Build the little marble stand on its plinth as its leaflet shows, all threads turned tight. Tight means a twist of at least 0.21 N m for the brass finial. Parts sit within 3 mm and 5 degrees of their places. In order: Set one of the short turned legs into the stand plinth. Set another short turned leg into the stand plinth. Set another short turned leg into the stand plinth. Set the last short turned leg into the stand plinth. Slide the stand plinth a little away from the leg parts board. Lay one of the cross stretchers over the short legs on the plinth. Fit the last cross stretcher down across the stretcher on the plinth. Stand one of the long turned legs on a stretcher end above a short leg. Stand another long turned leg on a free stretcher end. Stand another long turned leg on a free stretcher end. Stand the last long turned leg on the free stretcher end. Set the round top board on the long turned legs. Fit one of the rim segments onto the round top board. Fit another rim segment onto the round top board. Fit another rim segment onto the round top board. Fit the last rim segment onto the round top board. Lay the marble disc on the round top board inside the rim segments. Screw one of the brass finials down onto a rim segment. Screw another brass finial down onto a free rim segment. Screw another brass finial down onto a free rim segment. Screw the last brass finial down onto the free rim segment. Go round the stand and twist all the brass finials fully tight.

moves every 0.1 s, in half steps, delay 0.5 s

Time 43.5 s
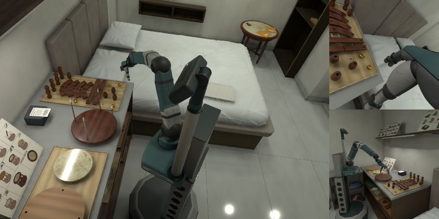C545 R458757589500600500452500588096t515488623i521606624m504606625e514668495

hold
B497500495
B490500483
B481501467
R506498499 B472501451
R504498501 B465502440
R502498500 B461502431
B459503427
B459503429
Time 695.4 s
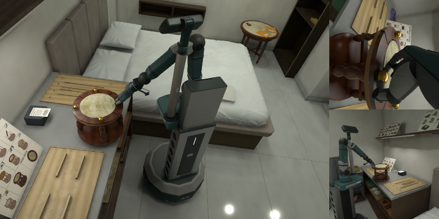C545 R455756517450580534444500417012t517526607i518563608m507544566e562659546

R496502503485522482500
R496502503484524484500
R498502502482526484500
R498502502482528484500
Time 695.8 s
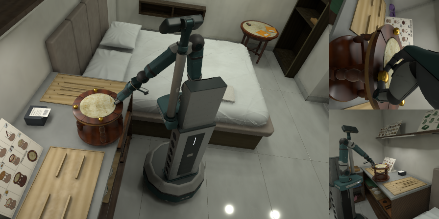C545 R455756517463588531435500424012t516526608i518563609m507544563e561659545

R498502502482528486500
R498502502482528488500
R498502502480530489500t504511494
R498502502480532489500
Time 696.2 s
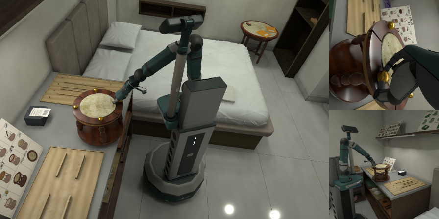C545 R456757517479594525423499436013t515526608i519563609m507545563e559659545

R498502502478532489500
R498504502479532491500
R500504502479534493500
R500504502477534495500
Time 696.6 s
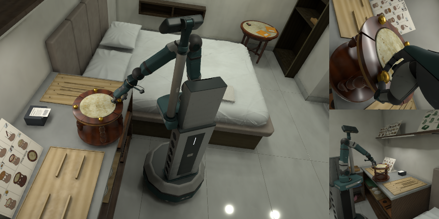C545 R456757516491598515412499453013t514527608i519564609m507545563e558659545

R501504504477532495500
R501504504477532495500t505511494
R501504504479530497500
R501504504486520498500
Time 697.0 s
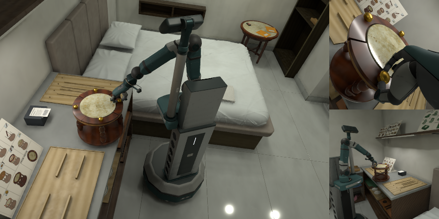C545 R456757516499600501403500475013t514527608i519564609m507545563e557659545

hold
hold
Rt505509497i501489495
R500504502502498500500t502503499i500496499
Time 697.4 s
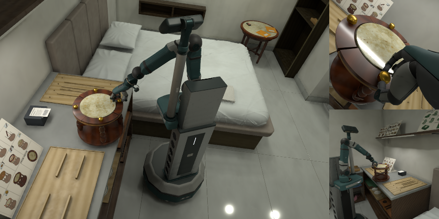C545 R456757516500599485400500497013t514527607i519564609m507545563e558659545

R500504502506494499500t500499500i500501500
R500504502508492499500t499496501i500503500
R500502500508490499500t499494500i500505500
R500500500510486501500t500492500i498510499m500499505
R500500500512482500500t502496499i498508499m500499506
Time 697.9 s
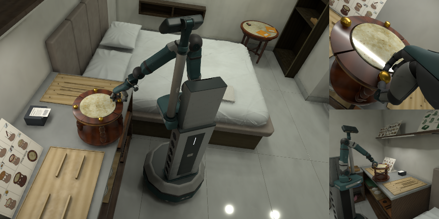C545 R456757516500598482400500500013t514527607i519564609m507545563e558659546

R500500500508488501500t502499499i498504499m500500506
Rt502502499m500500506
Rm500500506
R500498502500500500500i500499500
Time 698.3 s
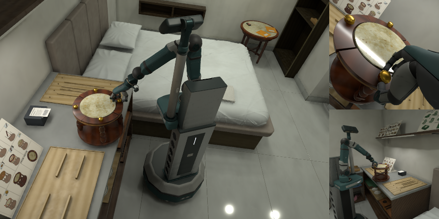C545 R457757516501599488400500493019t514522608i519568609m507545563e558659545

Rt500499500i500501500
R500488500
R498476500t500499500i500501500
R492454503502498502500
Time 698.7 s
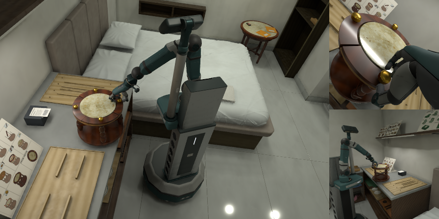C545 R457757516501600493401500486024t516520607i517574608m507544571e557659545

R481440511506494503500
R455440524515484508500
R428452536526474513500
R407476545532470514500
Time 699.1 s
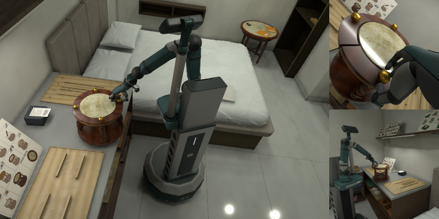C545 R456756516501600493401500486024t516520607i517574608m507544574e559659546

R402498550534468516500
R402514552536466515500
R406520551536466515500
R416522548532472514500
